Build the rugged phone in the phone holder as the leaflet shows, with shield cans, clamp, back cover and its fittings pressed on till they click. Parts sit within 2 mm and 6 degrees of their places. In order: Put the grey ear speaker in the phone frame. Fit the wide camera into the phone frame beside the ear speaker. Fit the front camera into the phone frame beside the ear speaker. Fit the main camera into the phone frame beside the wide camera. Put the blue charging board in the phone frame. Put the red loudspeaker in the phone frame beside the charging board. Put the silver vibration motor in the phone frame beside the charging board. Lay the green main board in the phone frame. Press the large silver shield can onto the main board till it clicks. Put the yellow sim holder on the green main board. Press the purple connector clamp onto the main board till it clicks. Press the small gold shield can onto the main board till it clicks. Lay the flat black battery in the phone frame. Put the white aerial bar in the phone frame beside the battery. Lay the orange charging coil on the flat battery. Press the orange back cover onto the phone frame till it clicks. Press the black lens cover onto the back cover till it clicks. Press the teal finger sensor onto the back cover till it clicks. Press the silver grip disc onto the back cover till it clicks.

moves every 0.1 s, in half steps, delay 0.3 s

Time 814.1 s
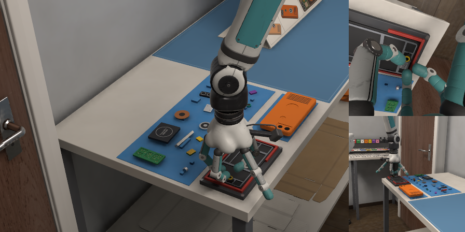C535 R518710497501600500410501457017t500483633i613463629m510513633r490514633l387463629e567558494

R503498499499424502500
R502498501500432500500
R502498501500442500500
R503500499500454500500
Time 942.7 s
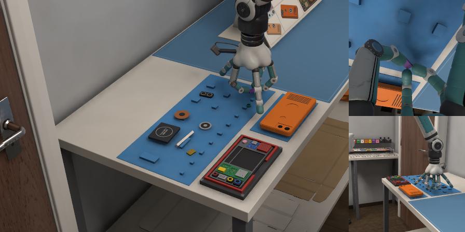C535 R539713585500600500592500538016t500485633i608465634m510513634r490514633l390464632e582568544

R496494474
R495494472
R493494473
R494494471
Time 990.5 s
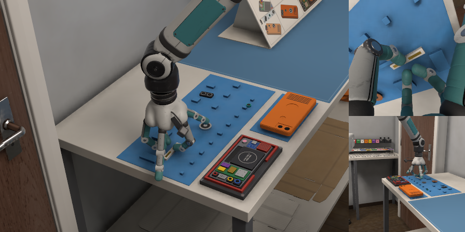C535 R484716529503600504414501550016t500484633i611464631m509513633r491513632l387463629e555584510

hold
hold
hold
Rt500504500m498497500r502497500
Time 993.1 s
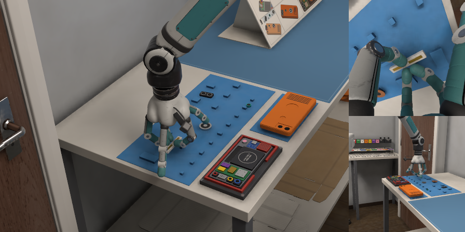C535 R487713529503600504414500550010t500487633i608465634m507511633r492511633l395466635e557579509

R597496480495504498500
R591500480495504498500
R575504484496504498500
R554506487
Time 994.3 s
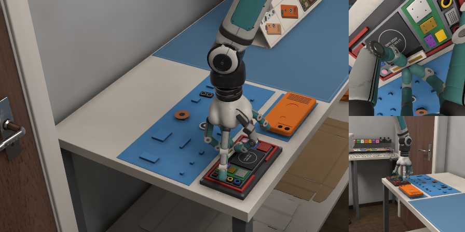C535 R521712520505600498417505555010t500487633i608465634m507511633r492511633l395466635e567560509

R501508503
hold
hold
hold
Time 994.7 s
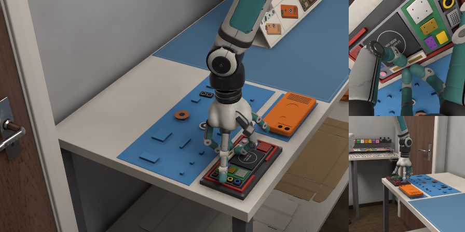C535 R521714520505600497416506554010t500487633i608465634m507511633r492511633l395466635e566562509

Rt500501499m500499499r500499499
Rt500499500m500500501r500499500
Rm500501500r500501500
Rt500499500m501501500r499501500
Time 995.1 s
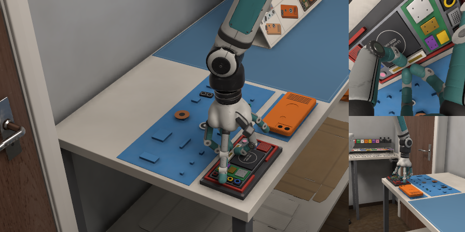C535 R521714520505600497416506554010t500487633i608465634m507511633r492511633l395466635e566562510

Rt500497500i502499499m502502500r498503500l498499498
Ri503499497m502502500r499502500l495498497
Ri504499496l494498496
Rl496499497
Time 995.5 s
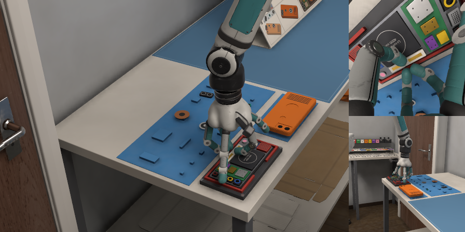C535 R521714520505600497416506554012t500486633i608465634m508512633r491512633l395466635e566562510

R504496500l498500498
R504490500l499500499
R502484501l497499497
R502484501
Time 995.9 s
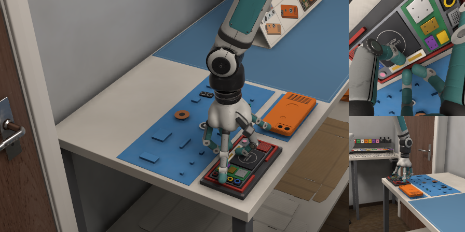C535 R521714520505600497416506554017t500484633i608465633m509514633r491513633l389464631e566562510

R502488501l497499497
hold
hold
R503498499
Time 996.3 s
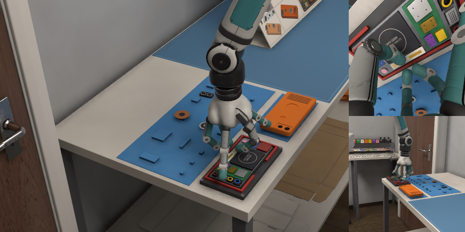C535 R521712520505600497416506554017t500484633i608465633m509514633r491513633l388464630e567561509

hold
R500500496497500497500
R495506491493500490500
R496512489492500488500
R499512493
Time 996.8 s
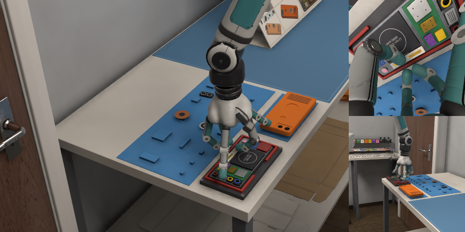C535 R521711520506600497416507554017t500484633i608465633m509514633r491513633l388464630e567560509

R501508498
hold
R504500502
R504498500
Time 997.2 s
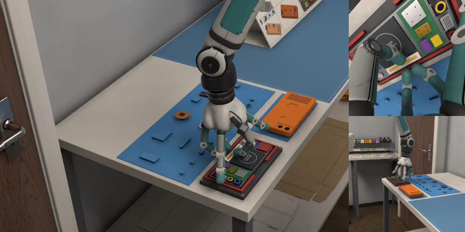C535 R520714518512599493417514554017t500484633i608465633m509514633r491513633l388464630e564564510

R505498498
R506498496
hold
R504498500
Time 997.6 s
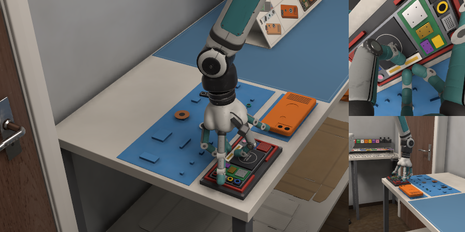C535 R520714518512599493417514554017t500484633i608465633m509514633r491513633l388464630e564565510

R504496502
R502494501
R501488503
R503480503
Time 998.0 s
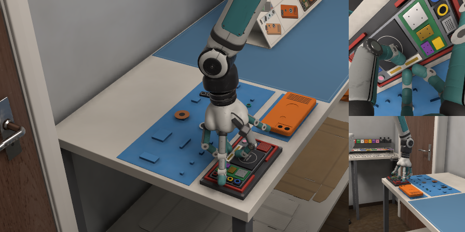C535 R521714518512599493417514554017t500484633i608465633m509514633r491514633l388464630e564565509

R503482503
R504490502
hold
hold
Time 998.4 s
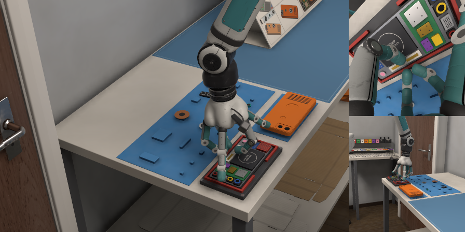C535 R521712519512599493417514554017t500484633i608465633m509514633r491514633l388464630e565563509

R493494515499494502500t500499500m501501500r499501500
R482488529501486503500t500495500m503504500r497504500
R470488552503478503500t500492500m505506500r495506500
R456490572502468505500t500490500m506508500r493508500
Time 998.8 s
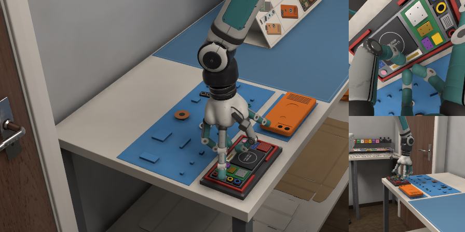C535 R521711519512599493417514553017t500483633i608465633m509514633r491514633l388464630e566562509

R447494588501460507500
R442498599503456508500m503504500r497504500
R439502604503456508500
R438504602502456510500
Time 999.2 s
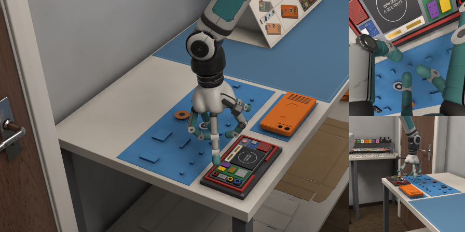C535 R512709532510599496407511535034t500474633i608465633m515520633r485520633l388464630e565565514

R445508592502458510500
R453512580500464509500
R467516558501474507500
R479518537500484504500
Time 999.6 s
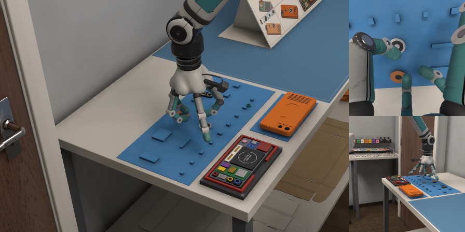C535 R498710555504600499400504502040t500472633i608465633m517523633r483523633l388464630e563575524

R490510517501492503500
hold
hold
hold
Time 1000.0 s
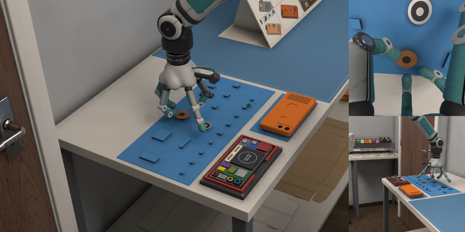C535 R491714567501600499401501485040t500472633i608465633m517523633r483523633l388464630e562586530

R503508499
R503516499
R503516499
R503512499
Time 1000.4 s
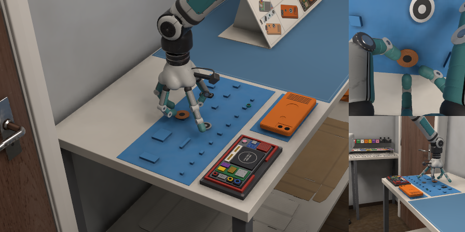C535 R491714567500600500401500484040t500472633i608465633m517523633r483523633l388464630e562587530

R503508499
hold
hold
hold
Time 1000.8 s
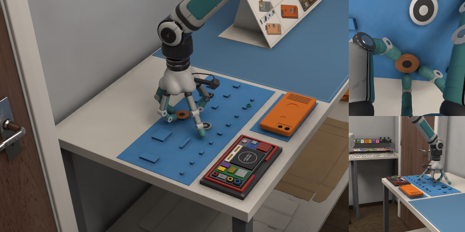C535 R491718566500600500401500484040t500472633i608465633m517523633r483523633l388464630e561590530

hold
Rt500503500i504498496m499498500r501498500l499499499
Rt500506500m497496500r503496500
Rm497496500
Rt500500499m499498500r503496500l499500499
Rt500501498i502500498m499499498r501499498l500501500
Ri501500499r501499498l502501502
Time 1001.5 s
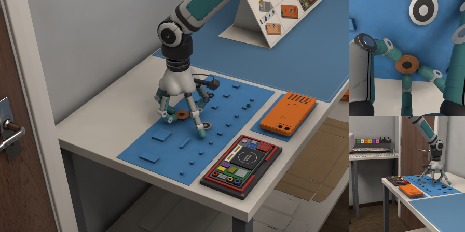C535 R491718566500600500401500484036t500475633i609464633m516521633r484521633l388463630e561590530

Ri501500500m499500499r500500499
R503492499i501500499l501500501
R503484499
R503476499i498501501m500499500
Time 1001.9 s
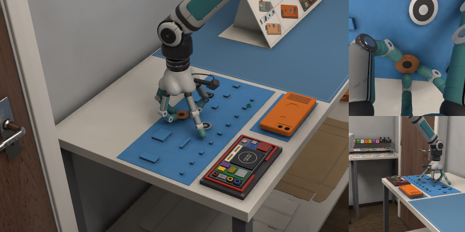C535 R491718567500600500401500484034t500475632i609465633m515520632r485520632l390464632e561590530

R502472501i497501503
R502480501
hold
Rt500501500i501500499
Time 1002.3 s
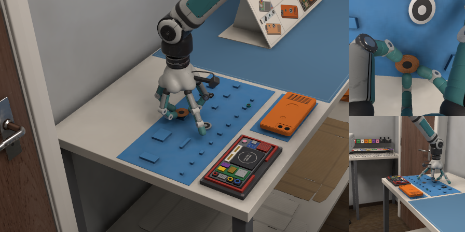C535 R491715566500600500401500484034t500475632i609465633m515521632r485520632l391464633e561588530

hold
R505496498
R511490490
R520484476
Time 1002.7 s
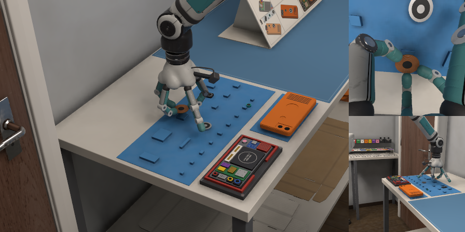C535 R491713566500600500401500484034t500475632i607466635m515521632r485520632l391464633e562586530

R535482457
R550484439
R560488426
R568492414
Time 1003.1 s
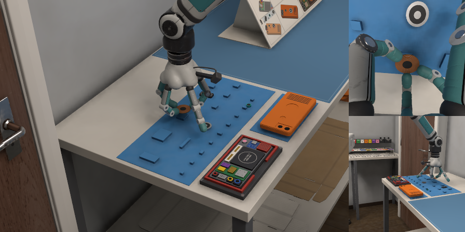C535 R493712564500600500401500485034t500475633i605466636m515521632r485520632l391464633e562583529

R573494408
R574494404
R574498406
R572500410
